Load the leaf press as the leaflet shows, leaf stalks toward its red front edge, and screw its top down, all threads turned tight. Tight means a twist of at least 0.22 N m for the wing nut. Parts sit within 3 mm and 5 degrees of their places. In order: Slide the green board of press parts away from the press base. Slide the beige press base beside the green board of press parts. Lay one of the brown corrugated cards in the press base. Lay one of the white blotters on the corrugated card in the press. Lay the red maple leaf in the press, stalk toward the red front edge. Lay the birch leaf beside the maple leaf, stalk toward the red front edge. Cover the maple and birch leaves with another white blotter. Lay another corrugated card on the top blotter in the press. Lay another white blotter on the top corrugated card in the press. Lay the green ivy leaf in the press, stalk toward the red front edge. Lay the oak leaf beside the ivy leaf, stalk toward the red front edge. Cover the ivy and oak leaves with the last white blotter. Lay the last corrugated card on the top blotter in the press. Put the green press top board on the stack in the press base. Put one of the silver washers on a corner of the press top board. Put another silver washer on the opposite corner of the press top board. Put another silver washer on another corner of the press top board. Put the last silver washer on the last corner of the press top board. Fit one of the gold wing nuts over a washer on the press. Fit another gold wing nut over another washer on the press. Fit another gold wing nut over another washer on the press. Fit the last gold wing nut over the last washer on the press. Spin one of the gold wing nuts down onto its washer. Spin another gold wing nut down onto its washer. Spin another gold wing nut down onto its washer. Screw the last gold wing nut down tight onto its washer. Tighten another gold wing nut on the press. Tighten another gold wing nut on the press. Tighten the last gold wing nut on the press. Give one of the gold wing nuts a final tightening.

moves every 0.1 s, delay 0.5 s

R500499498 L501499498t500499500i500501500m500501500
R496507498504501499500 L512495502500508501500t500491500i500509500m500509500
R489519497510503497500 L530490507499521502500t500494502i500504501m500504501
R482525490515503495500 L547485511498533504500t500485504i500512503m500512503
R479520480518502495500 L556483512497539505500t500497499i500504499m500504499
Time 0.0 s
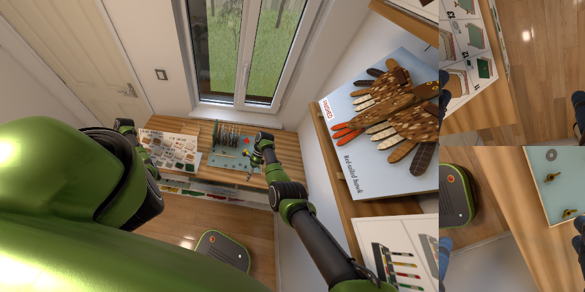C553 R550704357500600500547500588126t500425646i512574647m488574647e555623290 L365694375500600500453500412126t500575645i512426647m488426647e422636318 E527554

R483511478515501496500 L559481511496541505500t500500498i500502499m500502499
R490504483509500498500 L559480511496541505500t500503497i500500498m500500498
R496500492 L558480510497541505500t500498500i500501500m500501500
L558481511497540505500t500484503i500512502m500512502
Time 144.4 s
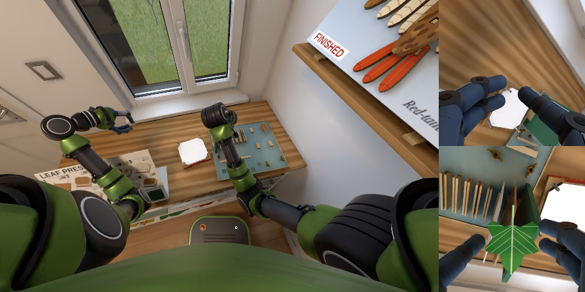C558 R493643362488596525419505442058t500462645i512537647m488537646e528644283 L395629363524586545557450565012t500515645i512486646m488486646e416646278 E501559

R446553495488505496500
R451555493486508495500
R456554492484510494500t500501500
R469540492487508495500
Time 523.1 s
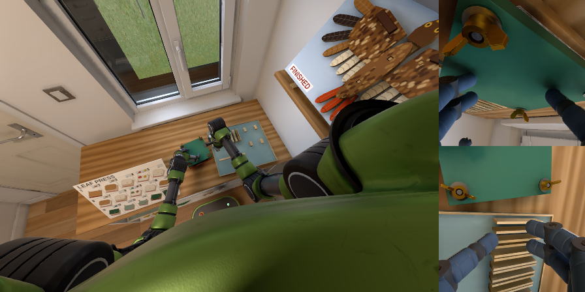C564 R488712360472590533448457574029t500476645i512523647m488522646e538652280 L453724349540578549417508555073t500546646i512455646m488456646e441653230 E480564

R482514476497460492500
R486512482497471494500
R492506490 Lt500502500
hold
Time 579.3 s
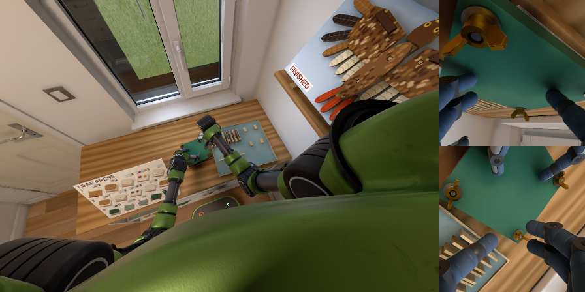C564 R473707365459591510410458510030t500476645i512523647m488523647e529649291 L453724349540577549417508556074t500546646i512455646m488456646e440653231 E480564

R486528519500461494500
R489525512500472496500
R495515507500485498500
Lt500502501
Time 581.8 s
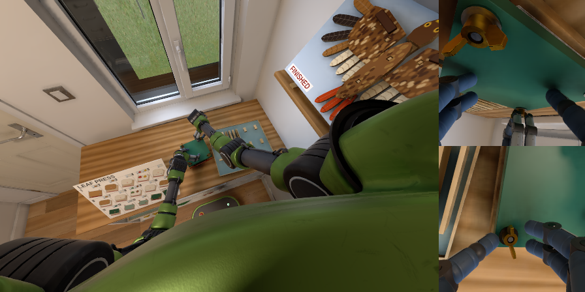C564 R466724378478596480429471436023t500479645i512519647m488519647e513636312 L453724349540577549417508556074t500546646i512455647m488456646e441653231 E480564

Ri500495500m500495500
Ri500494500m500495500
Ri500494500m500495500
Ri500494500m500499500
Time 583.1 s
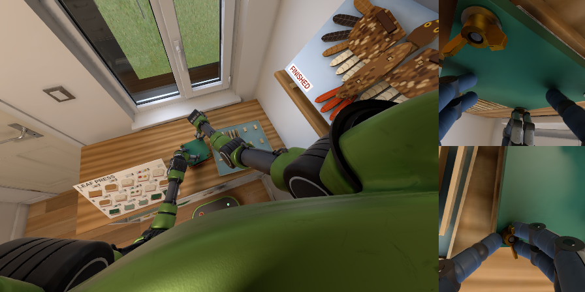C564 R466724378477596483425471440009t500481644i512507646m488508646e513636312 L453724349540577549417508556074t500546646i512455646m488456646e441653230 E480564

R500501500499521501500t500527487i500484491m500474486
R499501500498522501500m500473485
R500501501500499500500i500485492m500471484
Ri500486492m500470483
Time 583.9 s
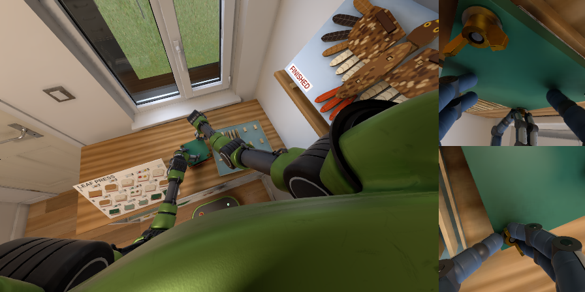C564 R466724378473596494408472472009t500482644i512503645m488512648e513637312 L453724349541577549417508556074t500547645i512455646m488456646e440653231 E480564

R499501502499504501500
R499501502499508501500
R499501502499512501500i500486493
R499501501500515501500m500470483
R499501501500516501500i500487493
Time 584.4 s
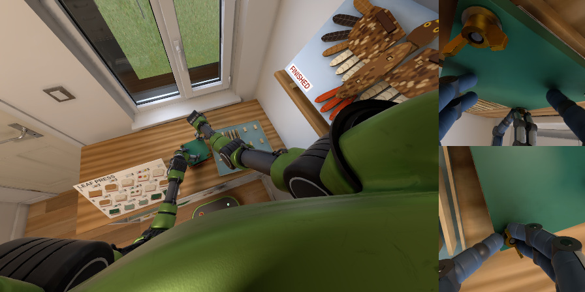C564 R466724378474596492410473467008t500482644i512503645m488511647e513637312 L453724349540577549417508556074t500546645i512455646m488456646e441653231 E480564

R500501501500499500500m500468482
R500501502499494500500i500489494m500468482
Rm500467481
hold
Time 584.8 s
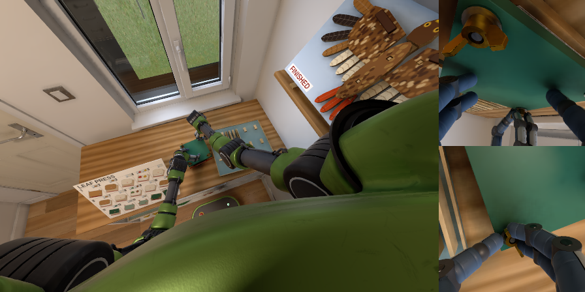C564 R466724378473596495407473476009t500482644i512503645m488513648e513636312 L453724349540577549417508556074t500546645i512455646m488456646e440653231 E480564

Rm500469482
hold
R500501502499505501500
R500501502499510501500 Li500507502
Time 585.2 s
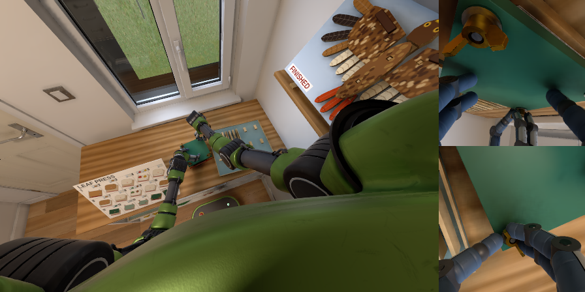C564 R466724378475597495407474474009t500482644i512503645m488512647e513637312 L453724349540577549417508556074t500546646i512455646m488456646e441653231 E480564

R500501502499514501500i500489495
R499501501499516501500i500490495m500468481
R500501501500498500500m500468482
Ri500491495m500469483
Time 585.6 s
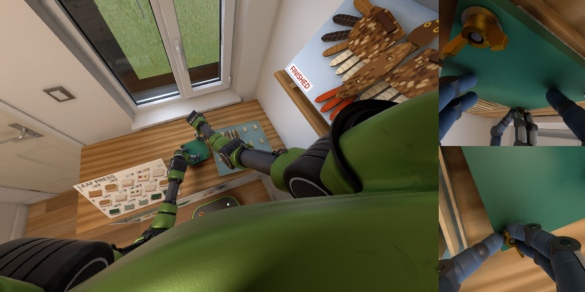C564 R466724378475597495407474475009t500482644i512503645m488512647e513636312 L453724349540577549417508556074t500546646i512455646m488456646e441653231 E480564

Rm500465480
hold
Lt500501501
hold
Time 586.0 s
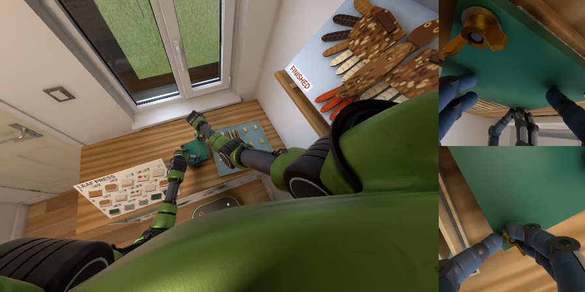C564 R466724378475597498405475481009t500481644i512502645m488514648e512636312 L453724349541577549417508556074t500546646i512455647m488456646e441653231 E480564

Rt500519492i500494497m500476488 L500514497t500503500i500504501m500497500
R500501503499498501500t500506498i500498499m500492497 L500509497
R500501503499495501500t500499500i500501500m500501500 L500499497t500504500i500503501m500498500
R500501503500493501500t500497500i500502500m500502500 L501483498499499501500
R501499502500492501500t500496500i500503500m500503500 L504464498500499500500
R501495501500493501500t500494500i500505500m500505499 L510444498503498497500t500501500i500498500
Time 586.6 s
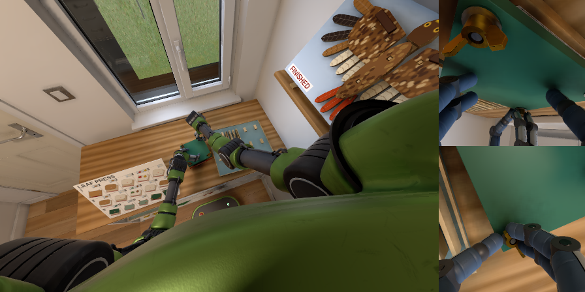C564 R466724377475597496406475478009t500482644i512502645m488513647e512636312 L453724349540577549417508556074t500546646i512455647m488455646e441653231 E480564

R502490500500494501500t500491501i500519501m500510499 L515435493504498494500t500499500i500496499
R501478500500496500500t500495501i500522501m500508499 L518433486505499490500
R503465499t500499501i500517501m500505500 L517437482505500487500i500497499
R506447499501499499500t500503501i500506501m500501500 L513457485
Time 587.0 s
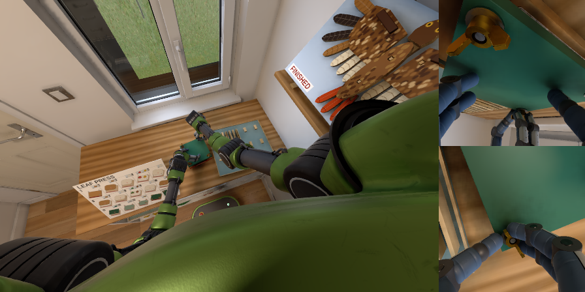C564 R466724377475597494407475473012t500481644i512504645m488515648e513636310 L454721348540578548417508555077t500549646i512457648m488453646e441653227 E480564

R512435496501499498500 L507478491
R517428492502499499500i500498501 L503494497500500498500
R519432488 L501499499
R515452489i500499500
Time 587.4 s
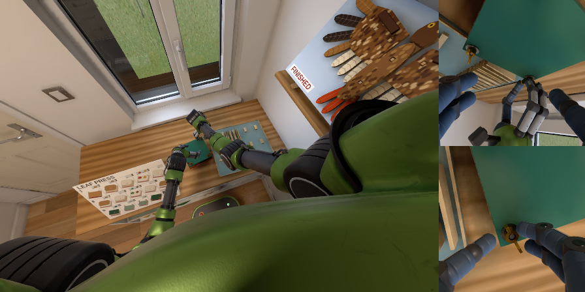C564 R467718377475597492409474467033t500473645i512524646m488524647e515638308 L459698344546572553417513554078t500549646i512454647m488453646e440652219 E480564

hold
hold
hold
hold
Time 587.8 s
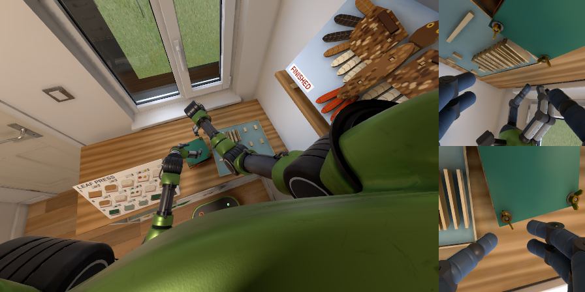C564 R471696375476597494409476465031t500476645i512524647m488524647e520642303 L461692343549569553418517554078t500549646i512453647m488453646e440652217 E480564

hold
hold
R501499498
R501498497
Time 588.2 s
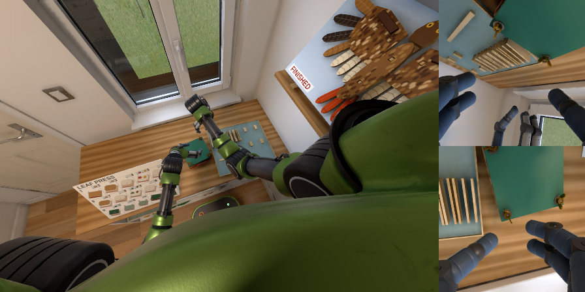C564 R473690374476597494409476465030t500476645i512523647m488524647e521643302 L460692343549569553418517554078t500549646i512453647m488453646e440652217 E480564

hold
hold
hold
hold
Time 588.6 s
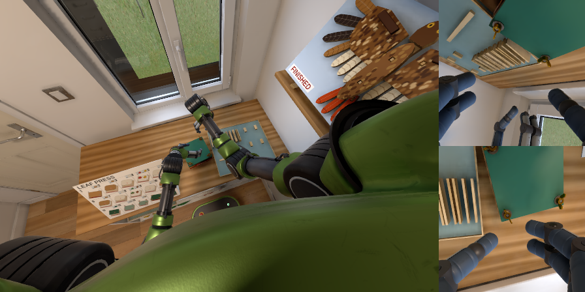C564 R473690374476597494409476465030t500476645i512523647m488524647e521643302 L461692342549569553418517554078t500549646i512453647m488453646e440652217 E480564

hold
hold
hold
hold
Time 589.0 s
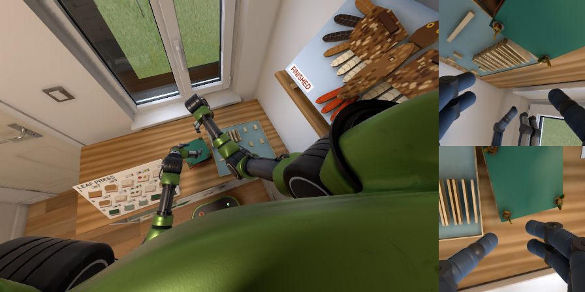C564 R473690373476597494409476465030t500476645i512523647m488524647e521643301 L461692342549569553418517554078t500549646i512453647m488453646e440652217 E480564

hold
hold
hold
hold
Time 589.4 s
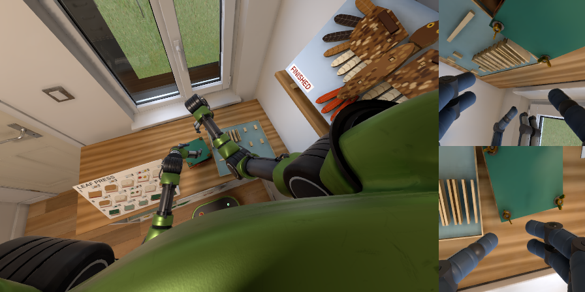C564 R473690373476597494409476465030t500476645i512523647m488524647e521643301 L461692342549569553418517554078t500549646i512453647m488453646e440652217 E480564

hold
hold
hold
hold
